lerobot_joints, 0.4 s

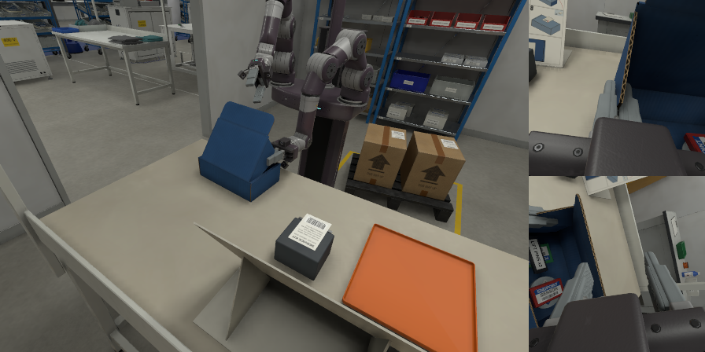R joints -19 13 3 134 -13 -37 -67, 505 -4 316, 81 42 -41, 48 -6 88, 62. L joints -12 38 64 75 11 -87 -2, 575 122 122, 100 -2 0, -2 -100 -2, 6. Torso joints 728. Base. Camera 1219 582 592, -67 -49 -56, -61 79 4
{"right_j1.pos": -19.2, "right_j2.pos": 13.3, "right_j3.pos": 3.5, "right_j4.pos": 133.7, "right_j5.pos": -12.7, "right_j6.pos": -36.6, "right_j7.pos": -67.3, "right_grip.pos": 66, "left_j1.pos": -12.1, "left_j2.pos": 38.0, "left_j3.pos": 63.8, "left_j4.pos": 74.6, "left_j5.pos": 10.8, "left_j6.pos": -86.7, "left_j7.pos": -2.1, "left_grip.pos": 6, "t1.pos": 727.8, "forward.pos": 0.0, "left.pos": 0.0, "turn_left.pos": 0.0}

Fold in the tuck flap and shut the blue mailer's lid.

{"right_j1.pos": -20.7, "right_j2.pos": 23.1, "right_j3.pos": 4.1, "right_j4.pos": 123.6, "right_j5.pos": -12.7, "right_j6.pos": -36.0, "right_j7.pos": -69.7, "right_grip.pos": 66, "left_j1.pos": -12.2, "left_j2.pos": 38.0, "left_j3.pos": 63.9, "left_j4.pos": 74.5, "left_j5.pos": 11.1, "left_j6.pos": -86.8, "left_j7.pos": -2.1, "left_grip.pos": 0, "t1.pos": 727.7, "forward.pos": -0.2, "left.pos": -0.2, "turn_left.pos": 0.0}
